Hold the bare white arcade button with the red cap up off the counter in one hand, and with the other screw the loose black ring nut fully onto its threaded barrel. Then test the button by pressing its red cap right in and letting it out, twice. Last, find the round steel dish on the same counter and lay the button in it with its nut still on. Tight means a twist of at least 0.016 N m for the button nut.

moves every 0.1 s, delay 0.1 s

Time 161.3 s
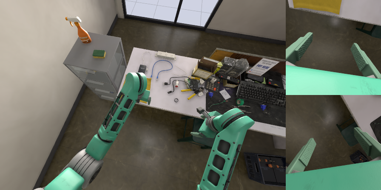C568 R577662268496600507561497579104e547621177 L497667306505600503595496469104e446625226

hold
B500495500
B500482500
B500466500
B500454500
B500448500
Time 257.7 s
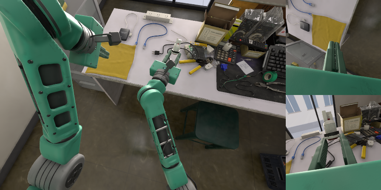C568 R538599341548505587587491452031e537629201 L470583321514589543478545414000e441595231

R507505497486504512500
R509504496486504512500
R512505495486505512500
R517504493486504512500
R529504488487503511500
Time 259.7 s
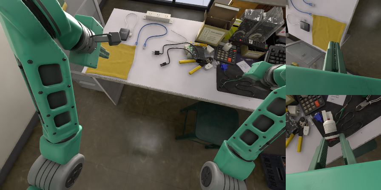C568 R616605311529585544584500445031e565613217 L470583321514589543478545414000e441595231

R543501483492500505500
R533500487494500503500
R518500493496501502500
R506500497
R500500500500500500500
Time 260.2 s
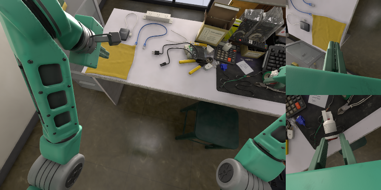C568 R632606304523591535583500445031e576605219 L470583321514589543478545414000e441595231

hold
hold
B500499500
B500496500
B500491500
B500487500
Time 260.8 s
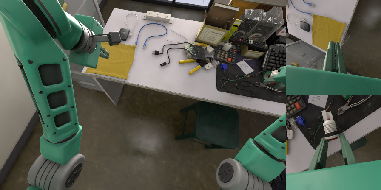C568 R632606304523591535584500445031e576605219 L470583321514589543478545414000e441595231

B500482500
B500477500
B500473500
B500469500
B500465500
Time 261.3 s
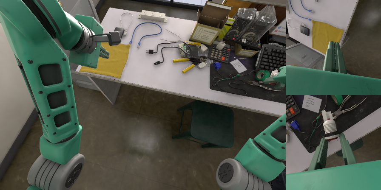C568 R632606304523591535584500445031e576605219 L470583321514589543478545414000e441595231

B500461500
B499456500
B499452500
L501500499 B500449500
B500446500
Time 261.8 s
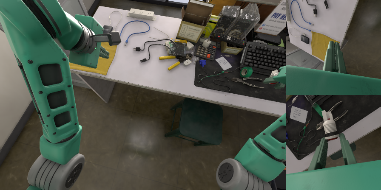C568 R632606304523591535584500445031e576605219 L470583321514589543478545414000e441595231

B500444500
B500440500
B500438500
L501500500 B500435500
B500432500
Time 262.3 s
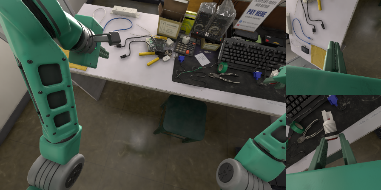C568 R632606304523591535584500445031e576605219 L470583321514589543478545414000e441595231

B500430500
B499428500
B499427500
B500427500
B500425500
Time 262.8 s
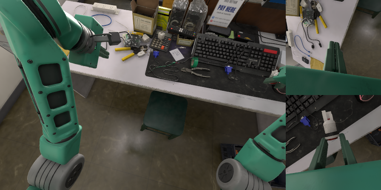C568 R633606304523591535584500445031e576605219 L470583321514589543478545414000e441595231

B500424500
B500423500
B500424500
B500423500
B499425500
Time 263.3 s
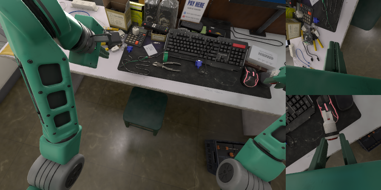C568 R632606304523591535584500445031e576605219 L470583321514589543478545414000e441595231

B499424500
B500425500
B500427500
B500429500
B500431501
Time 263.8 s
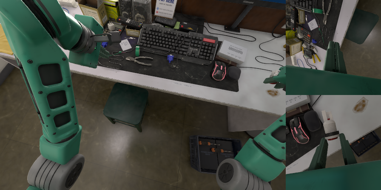C568 R632606304523591535584500445031e576605219 L470583321514589543478545414000e441595231

B500432501
R499500500 B500434500
B500437499
B499440500
B499444500
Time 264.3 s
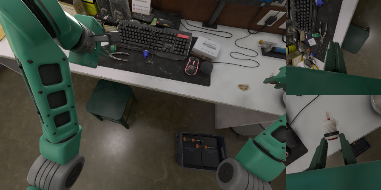C568 R632606304523591535584500445031e579605218 L470583321514589543478545414000e444595230

B500447500
B500450500
B500453500
B500457500
B500460500
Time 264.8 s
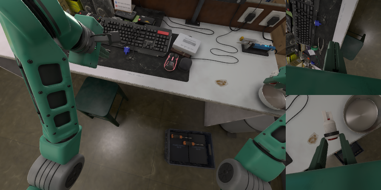C568 R632606304523591535584500445031e576605219 L470583321514589543478545414000e441595231

B500465500
B500469500
B500474500
B500477500
B500482500
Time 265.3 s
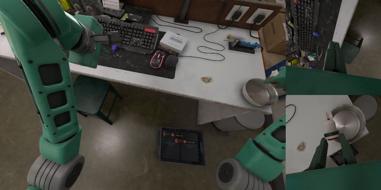C568 R632606304523591535584500445031e577605219 L470583321514589543478545414000e442595231

B500486500
B500491500
hold
hold
hold
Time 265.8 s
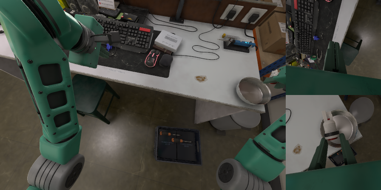C568 R632606304523591535584500445031e576605219 L470583321514589543478545414000e441595231

hold
hold
R504513497498501501500
R506527495497501502500
R508541493496502503500
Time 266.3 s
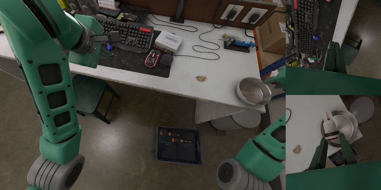C568 R633609304522592533583500445031e576607218 L470583321514589543478545414000e441595231

R509545493496502503500
R507544495497501502500
R503536498
R500527499
R500519500
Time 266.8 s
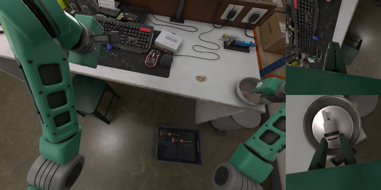C568 R636628301520594528582500443031e575612215 L470583321514589543478545414000e441595231

R500513500
R500509500
hold
hold
R500502500499500500515
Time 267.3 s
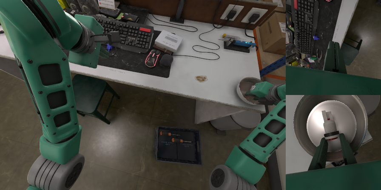C568 R636634301520594529582500443031e574615213 L470583321514589543478545414000e441595231

hold
hold
hold
hold
hold
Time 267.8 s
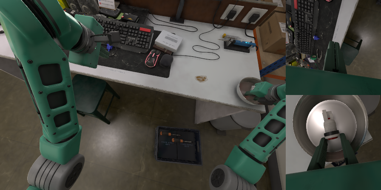C568 R636635301520594528582499443041e574615213 L470583321514589543478545414000e441595231

hold
hold
R500497500
R499488500
R499477499
R498465497
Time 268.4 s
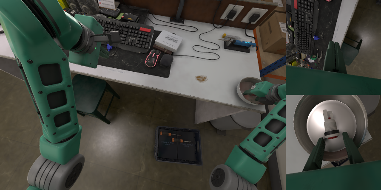C568 R636633301520594528582499443046e574614214 L470583321514589543478545414000e441595231

R495459493
R491457487
R487461481
R484463477
R483464476
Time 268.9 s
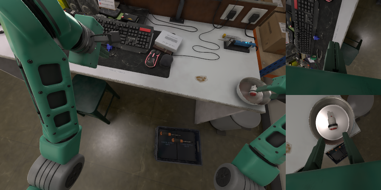C568 R633613296520594528582499443046e575609215 L470583321514589543478545414000e441595231

R485470479
R489477484
R493487491
hold
hold
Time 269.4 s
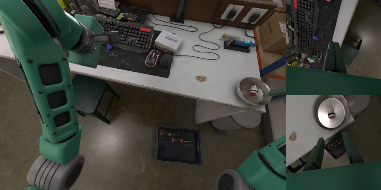C568 R626599287520594529582499443046e573604212 L470583321514589543478545414000e441595231

hold
hold
hold
hold
hold
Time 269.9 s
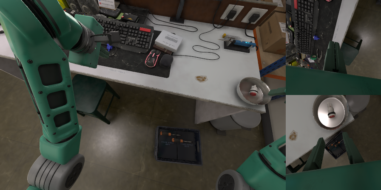C568 R626600287520594528582499443046e573603212 L470583321514589543478545414000e441595231

hold
hold
hold
hold
hold
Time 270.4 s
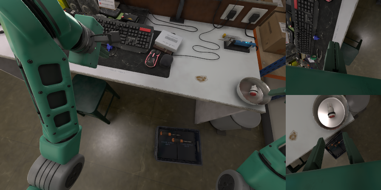C568 R626600287520594528582499443046e573603212 L470583321514589543478545414000e441595231

done
